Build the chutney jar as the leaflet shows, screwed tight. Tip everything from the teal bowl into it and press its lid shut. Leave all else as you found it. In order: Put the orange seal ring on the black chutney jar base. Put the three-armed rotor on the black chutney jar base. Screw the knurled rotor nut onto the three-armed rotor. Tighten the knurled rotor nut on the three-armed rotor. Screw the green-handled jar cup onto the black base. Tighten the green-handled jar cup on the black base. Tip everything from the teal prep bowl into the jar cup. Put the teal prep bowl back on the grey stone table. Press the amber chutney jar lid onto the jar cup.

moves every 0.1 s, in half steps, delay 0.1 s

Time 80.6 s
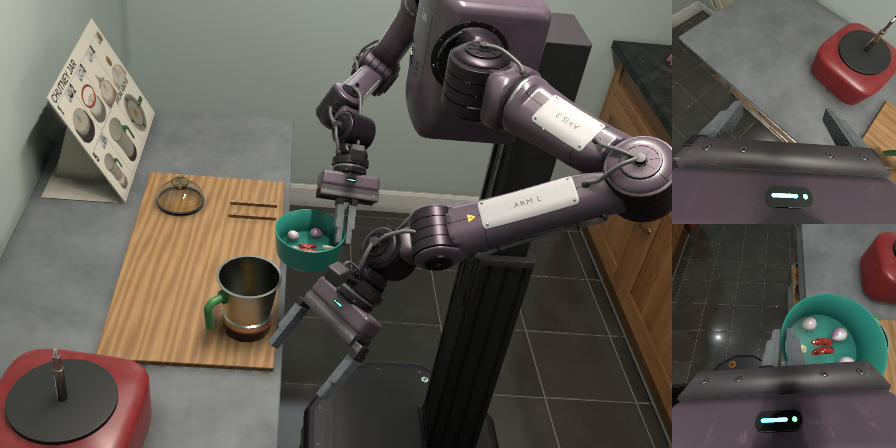C537 R527735545498569428401487490006e543705669 L507723457445571457439500579110e616639476

R504504500498498501500
hold
hold
hold
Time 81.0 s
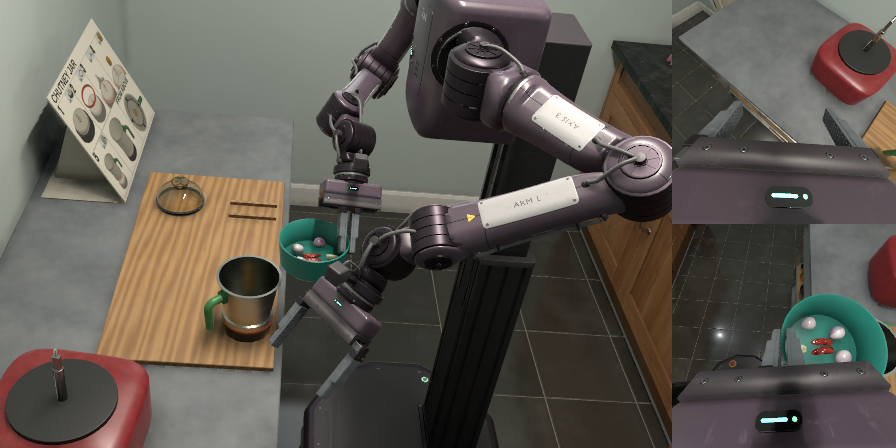C537 R528736544499569427402487488006e543705669 L507722457445571457439500579110e616639476

hold
R502498504
hold
hold
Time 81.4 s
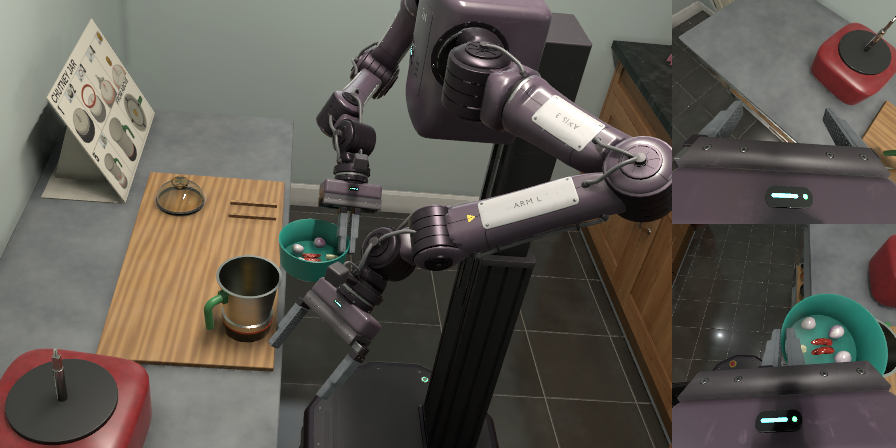C537 R528736544499569427402487488006e543705670 L507723457445571457439500579110e616639476

hold
hold
R503490492500508496500
R501482479502516486500
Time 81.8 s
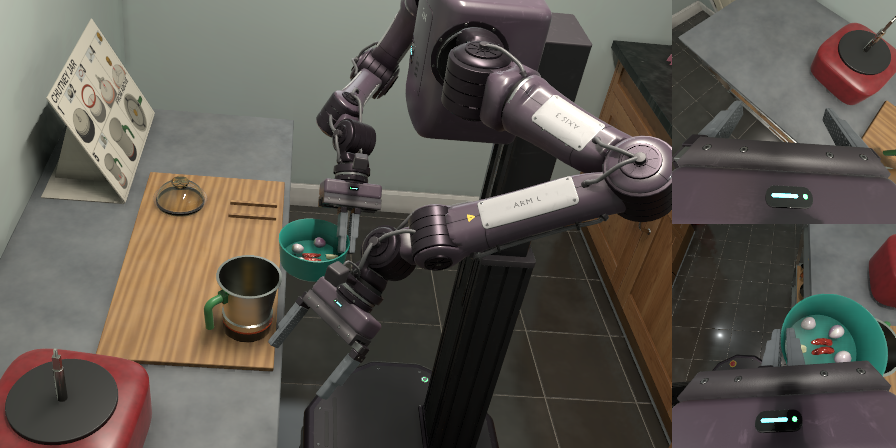C537 R528736544499569427401488491006e544706669 L507722457445571457439500579110e616639476

R497474463501524475500
R491466453500532469500
R485464449500536464500e512516422
R480462452497536463500e514512423
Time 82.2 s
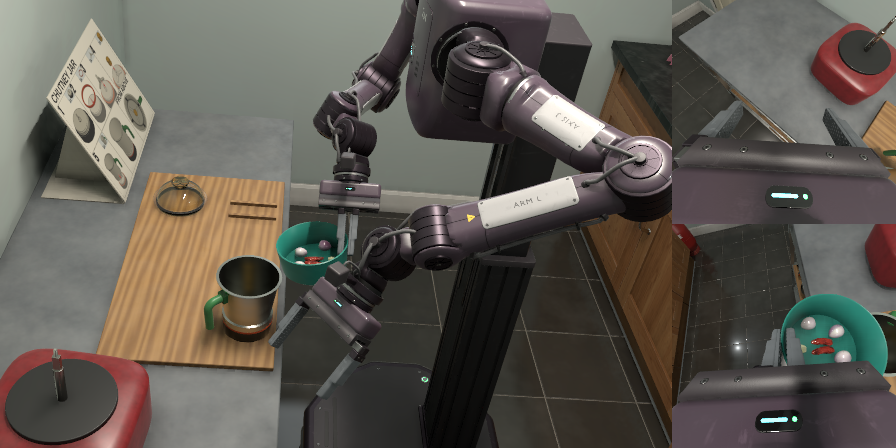C537 R526730534499569428402512514006e545709654 L507723457445571457439500579110e616639476

R475462456493534465500e514508435
R469462462490534467500
R465468471489532465500
R460474475486530464500
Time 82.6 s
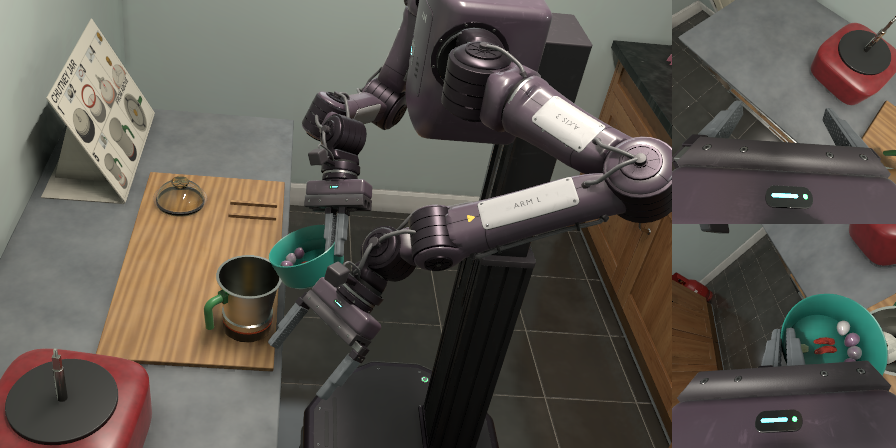C537 R519722525499565424416540536006e548710642 L507722457445571457439500579110e616639476

R460478483484528465500
R459480490484526468500
R458480497480524470500e519502481
R459482503480522470500e522502482
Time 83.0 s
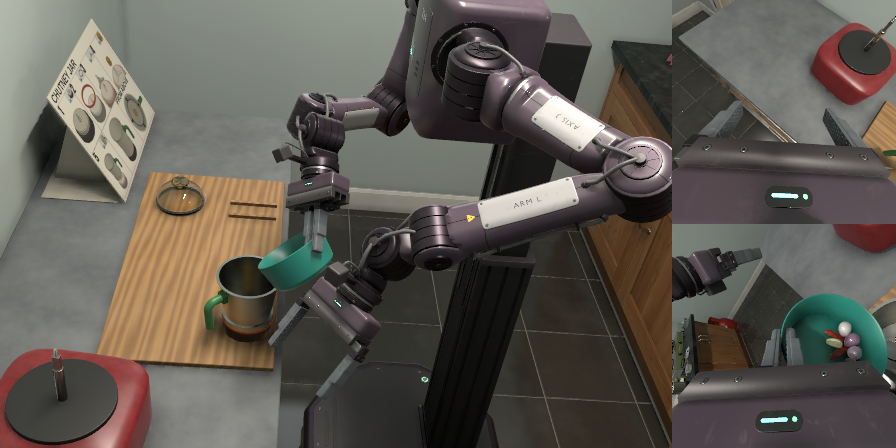C537 R509718522499555416437565544006e551711637 L507723457445571457439500579110e616639476

R462486508478520471500
R462488513478516471500
R464490514479514472500
R472494515481512476500
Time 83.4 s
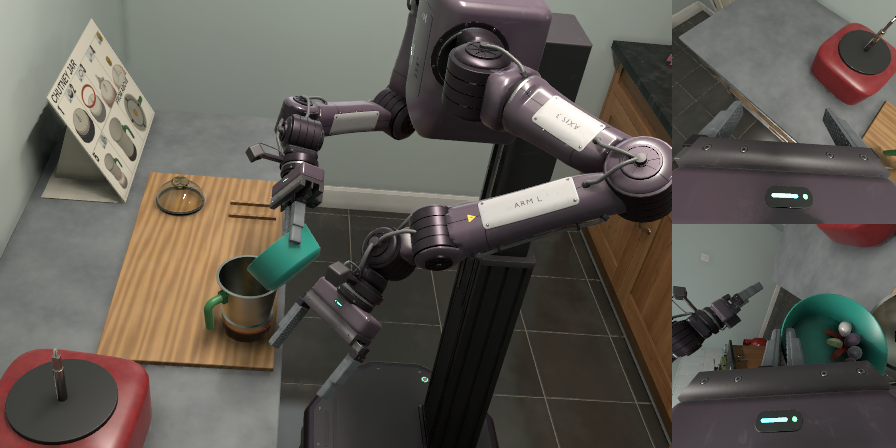C537 R500716523498541409460583538006e554711636 L507722457445571457439500579110e616639476

R477496516482510478500
R478496518481508481500
R478498518481506481500
R479500520483504480500
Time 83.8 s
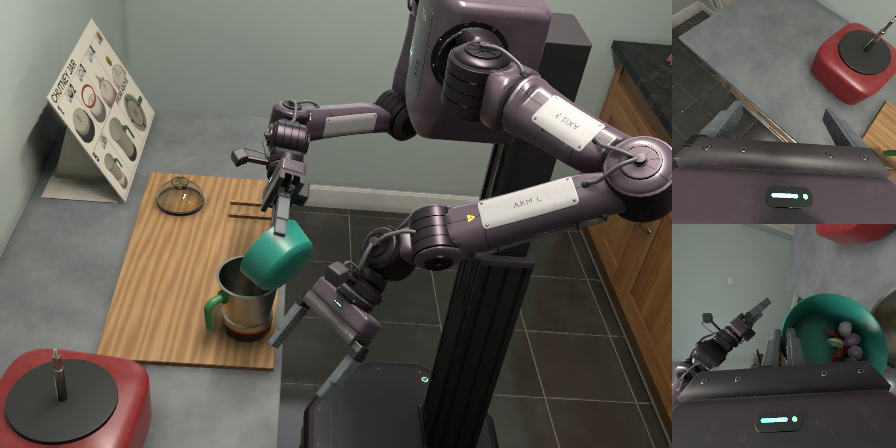C537 R495716527498528404476593528006e556711636 L507722457444571457439500579110e616639476

R477500521481504481500e500498491
R477500521481504481500
R481498521481504481500
R482494523482504482500
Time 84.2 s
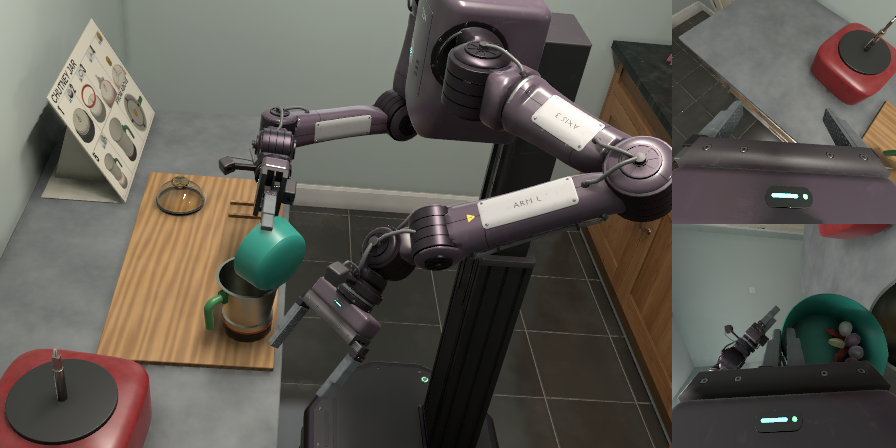C537 R489716531498514401492599514006e556711635 L507723457445571457439500579110e616639476

R482496523482502482500
R481498521481502481500
R481498521481500481500
R481500521479500481500
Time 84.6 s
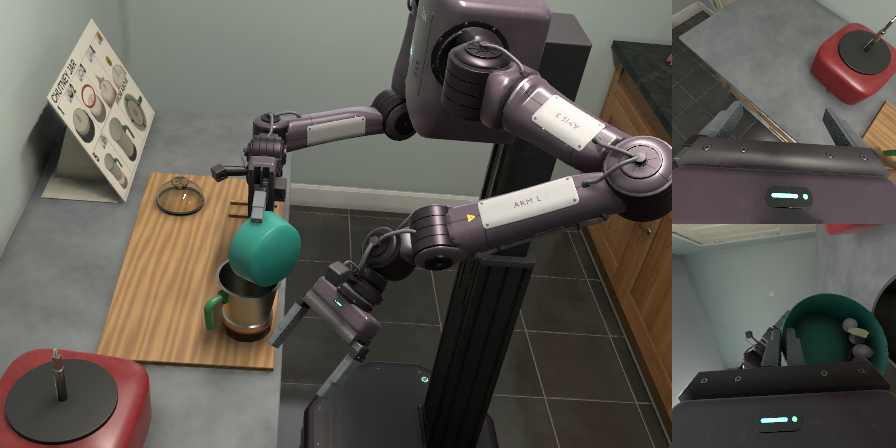C537 R485716535498500400506600500006e553711635 L507722457445571457439500579110e616639476

R482502523479500481500e473498514
R484504522481498481500e471496517
R484506522482498482500e467494515
R483508520481498481500e463492512
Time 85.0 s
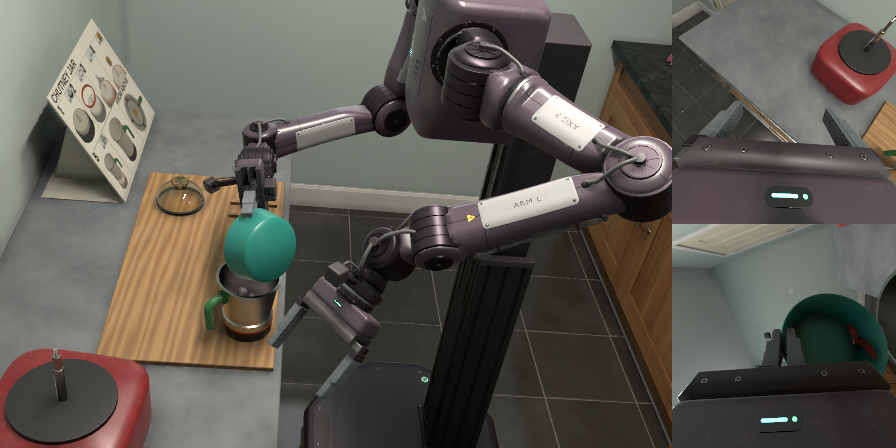C537 R481717540498486401520597486006e548710638 L507722457445571457439500579110e616639476

R485510519481496481500e461488507
R485510519481494481500e455484505
R484510517483494480500e449480506
R484510517484496481500e446478505
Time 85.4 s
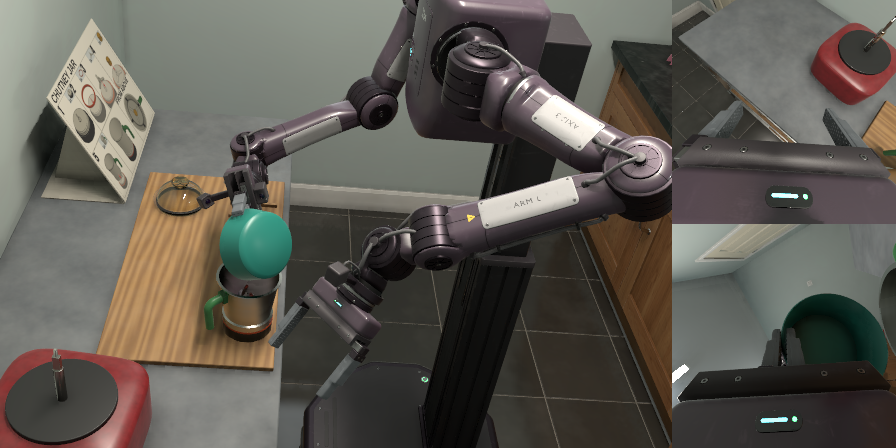C537 R477720543499472404536590473006e538707640 L507723457445571457439500579110e616639476

R490506512490498489500e465484502
Re487494500
hold
hold
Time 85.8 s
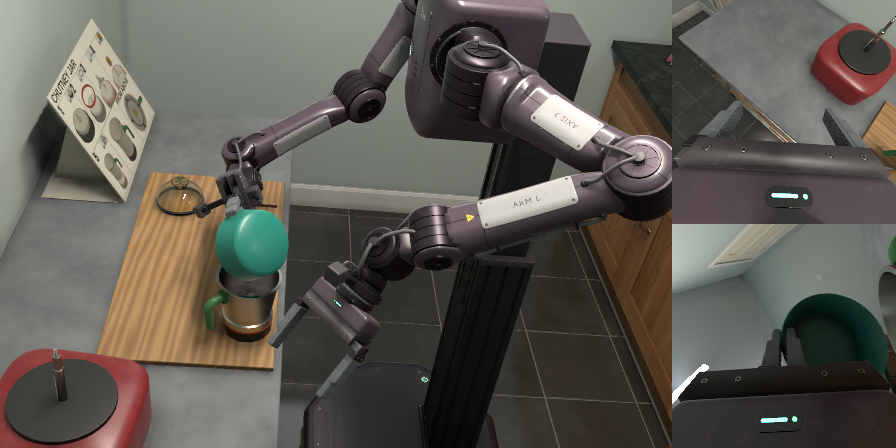C537 R475721544498468405540587470006e534705641 L507722457445571457439500579110e616639476

hold
hold
R515490490511502512500
R530482476523502527500
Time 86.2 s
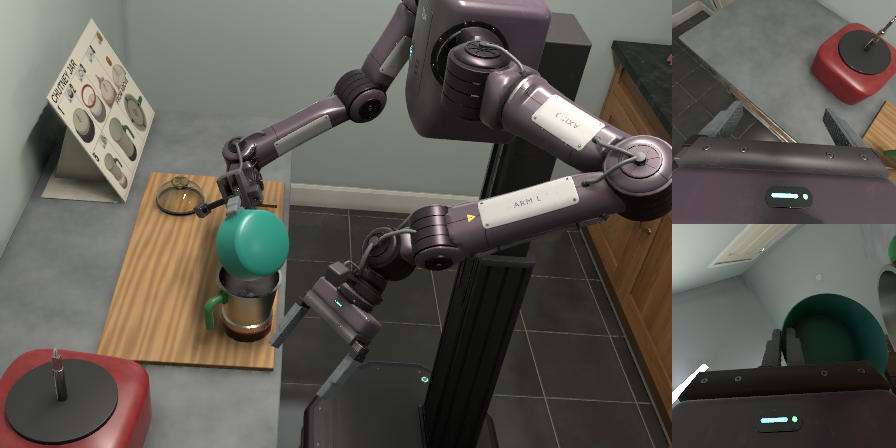C537 R476721543499472404536589473006e537706641 L506723457445571457439500579110e616639476

R542474467533504537500
R546472463540506543500
R547472465541504544500
R547476469539500545500
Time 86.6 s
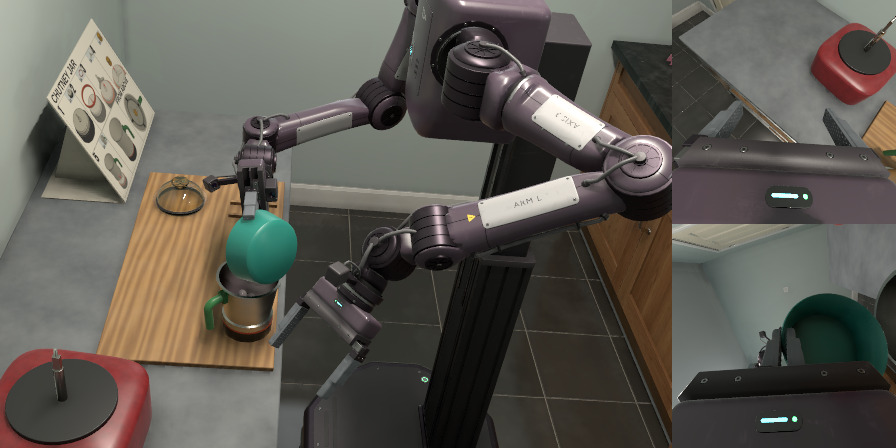C537 R486716535500501400506600501006e548710644 L507722457444571457439500579110e616639476

R547486478534494545500
R549498486534488545500e490500512
R551502490535484547500e481496507
R550500492537484546500
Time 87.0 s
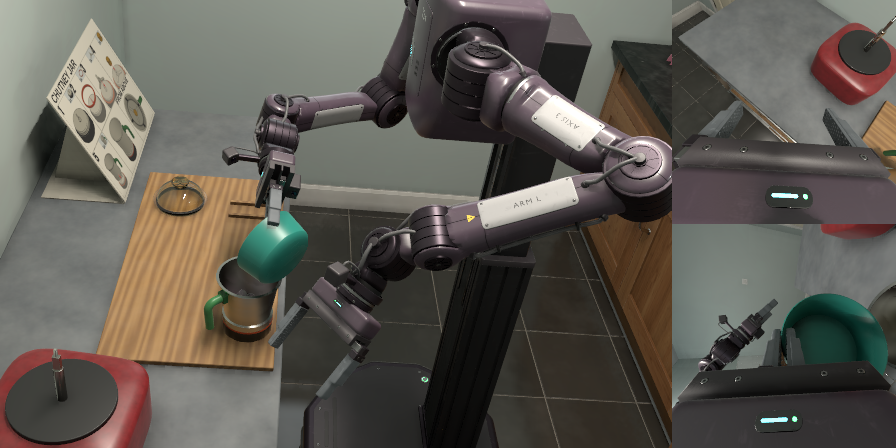C537 R496715531502530404470591527006e547710647 L507723457445571457439500579110e616639476

R543500500539486545500
R533502517538490543500
R501502555533500533500
R472502591524510521500e491494548
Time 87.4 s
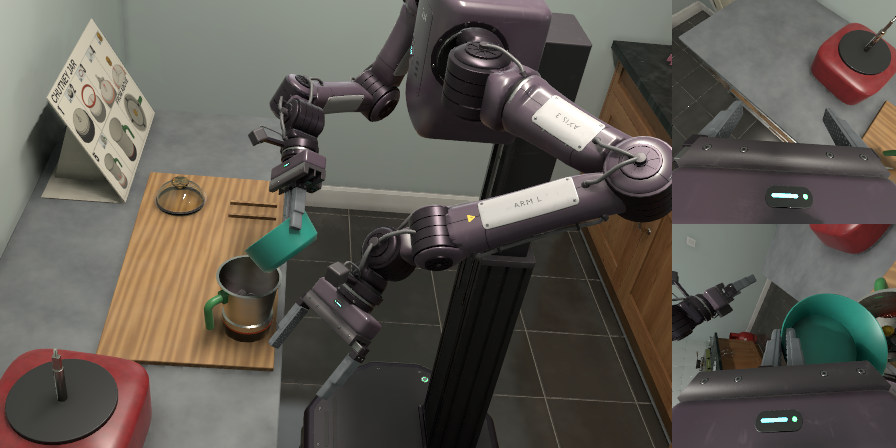C537 R501715535494555417443566548006e541708652 L507723456445571457439500579110e616639476

R456500606517514511500e498492553
R453502605515516508500e499490555
R452502603515518508500e497486555
R452502603514518506500e500484556
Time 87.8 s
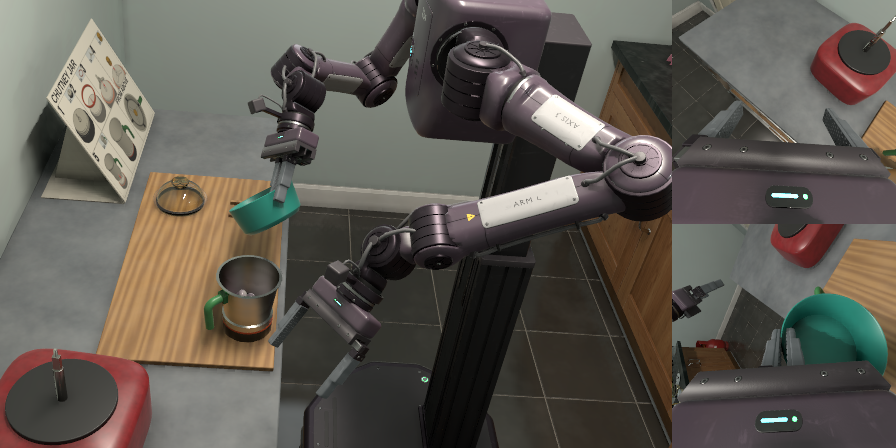C537 R491716558480565426445554563006e542706665 L507722457445571457439500579110e616639476

R450500604514518506500e501482555
R451500606513518507500e503480555
R451500606513518507500e505480554
R451500606515518508500e506478551
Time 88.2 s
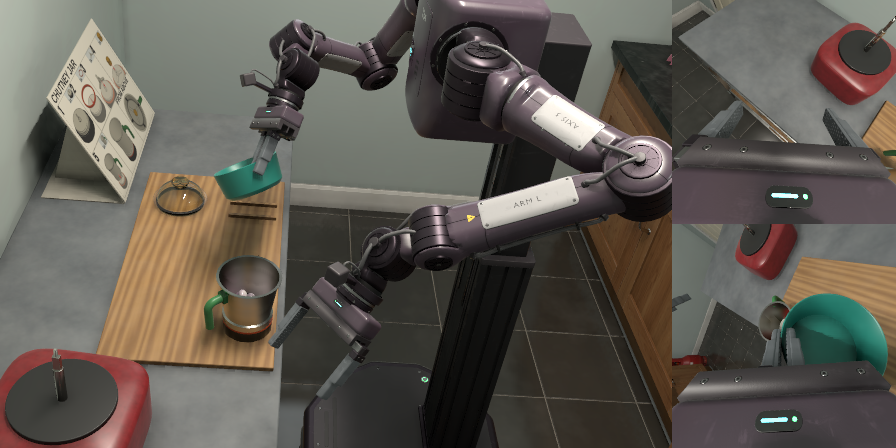C537 R480716581467570437451545575006e543702678 L507723457445571457439500579110e616639476

R453500605515518508500e507476548
R455500604515518508500e509474547
R455500604515518508500e510474546
R453500605515518508500e513474543
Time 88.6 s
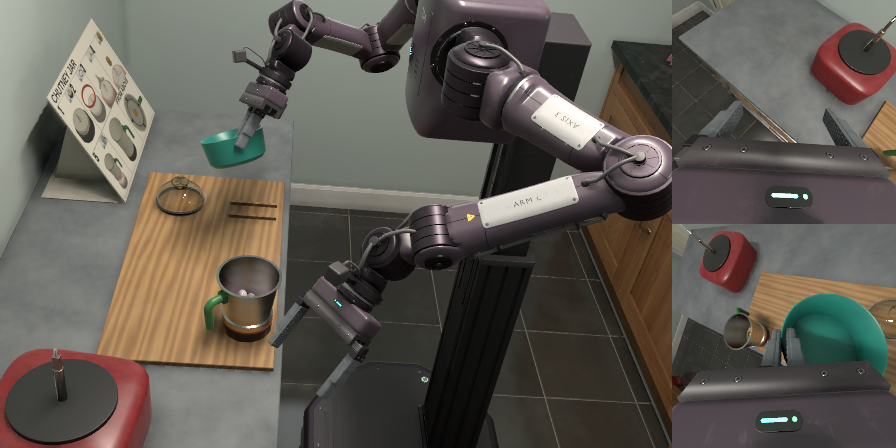C537 R469717603455575451460533586006e545696688 L507722457445571457439500579110e616639476

R454500607515518508500e514474540
R454498607515518508500e515474537
R456498606514518506500e513474534
R456500606515518508500e514476531
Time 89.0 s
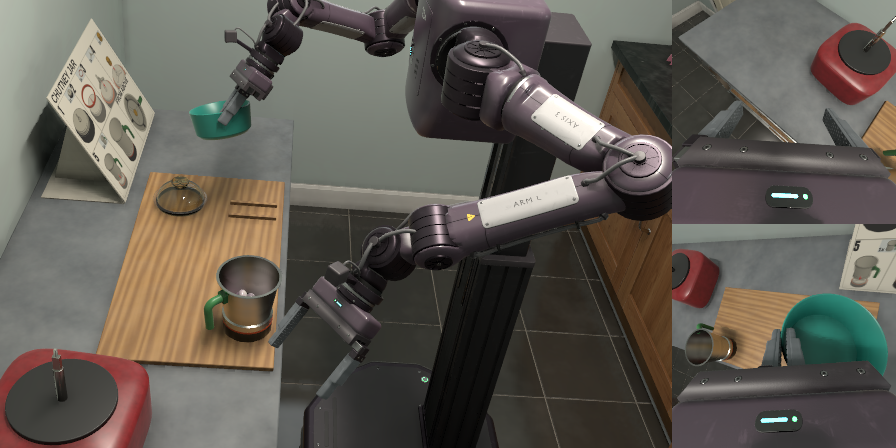C537 R459717627446577466471521593006e549690697 L507722457445571457439500579110e616639476

R455498604515518508500
R455498604515518508500
R454496607515518508500
R456498606515518508500
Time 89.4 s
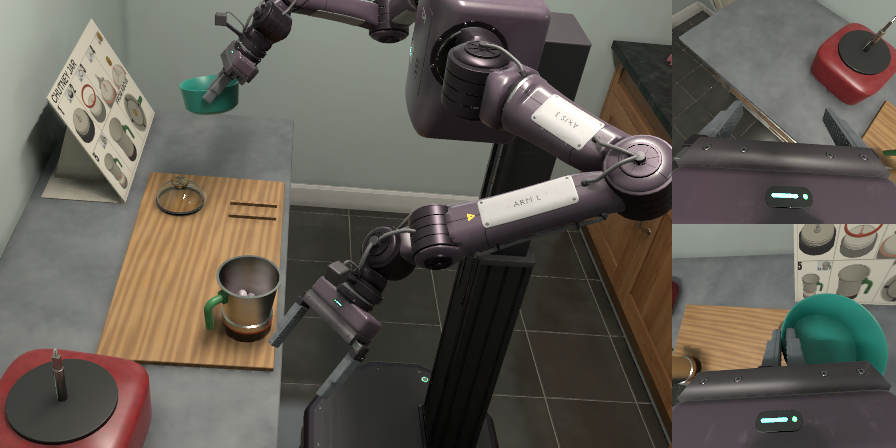C537 R448717650438576482483509598006e551685703 L507722457445571457439500579110e616639476

R456496606515518508500e510484515
R457496605515518508500e506486512
R457496605515518508500e503484514
R456498603515518508500e499486512
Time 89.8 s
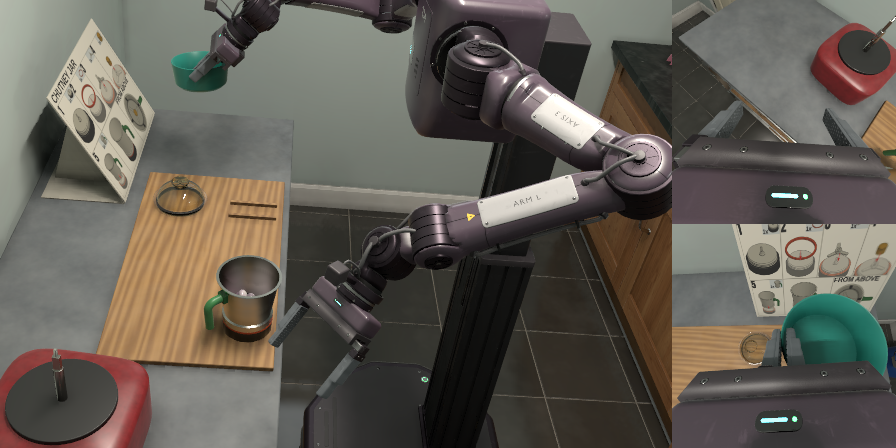C537 R438717673433574499496497600006e553681706 L507722457445571457439500579110e616639476

R456502603515518508500e497488508
R460512597515516508500e498492505
R473546570512512505500
R486580539506508504500
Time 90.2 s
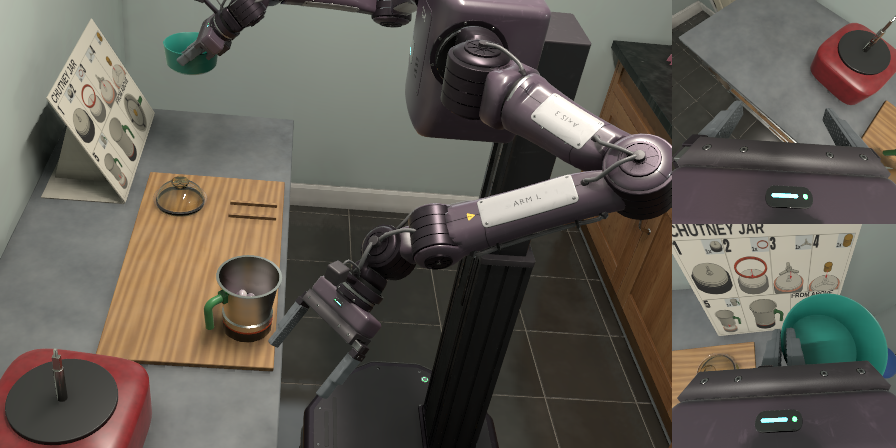C537 R429722693430570514508488599006e552679707 L507722457445571457439500579110e616639476

R497600513
R503606501
R504608495
R504608495e493536470
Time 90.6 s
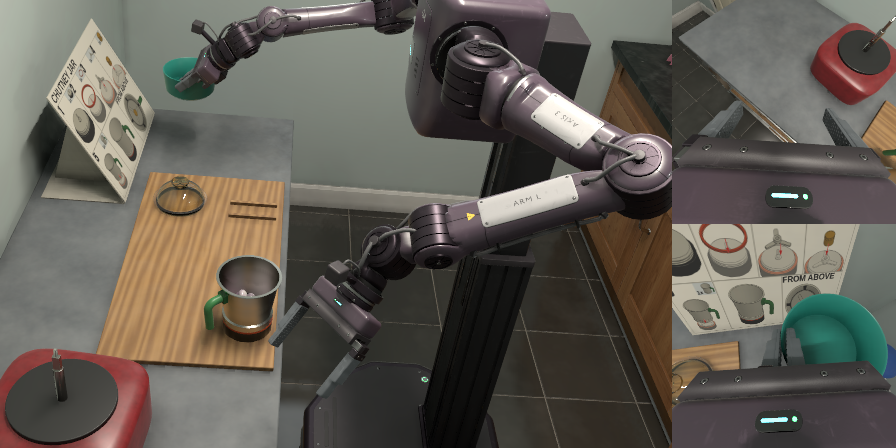C537 R428745696430569516509487599006e552684704 L507722457445571457439500579110e616639476

R504608495e490540463
R504606494
R504594494
R504582494
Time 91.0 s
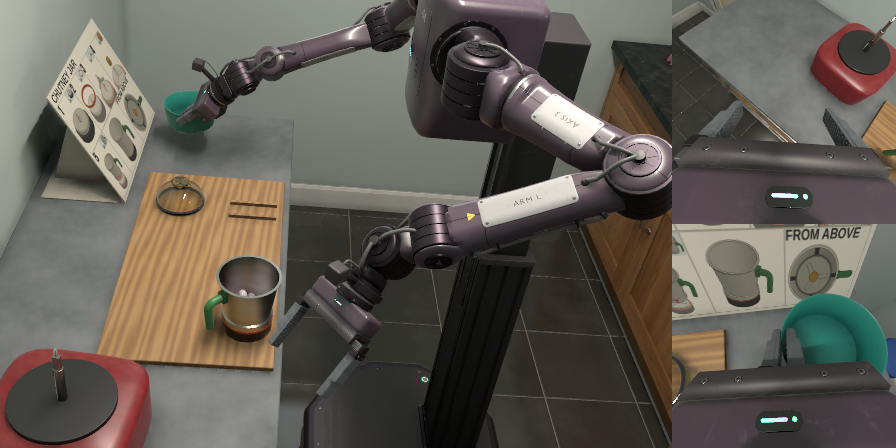C537 R429768696430569516509487599006e549692696 L507722457445571457439500579110e616639476

R502556495
R503534496501500502527
R504516498
hold
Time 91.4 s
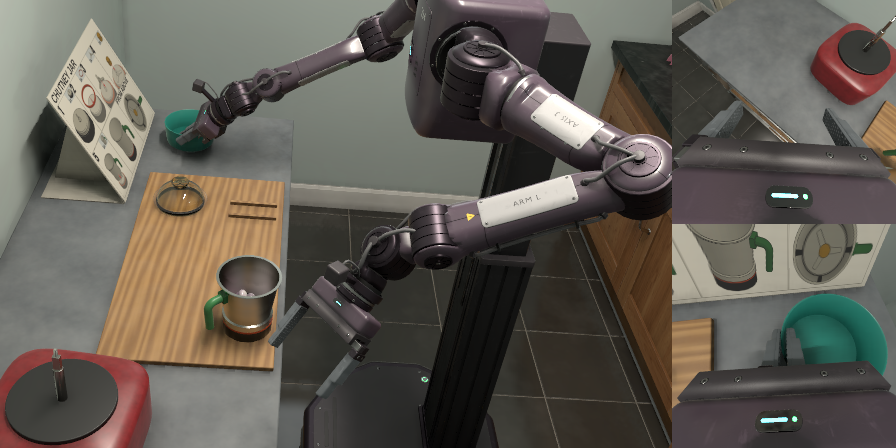C537 R428777695429568516510487599006e546694692 L507722457445571457439500579110e616639476

hold
hold
hold
hold
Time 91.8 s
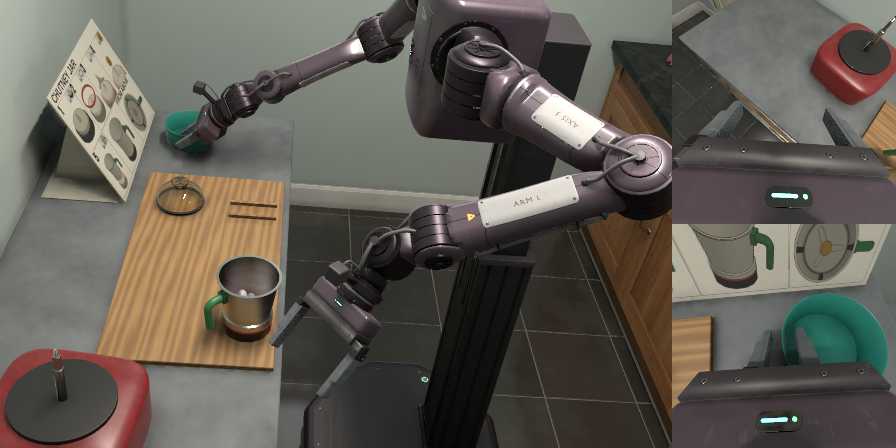C537 R429777695429569516509486599033e546694692 L507722457445571457439500579110e616639476

hold
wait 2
R501472497
R503446489500498500505
R509440464497492499500
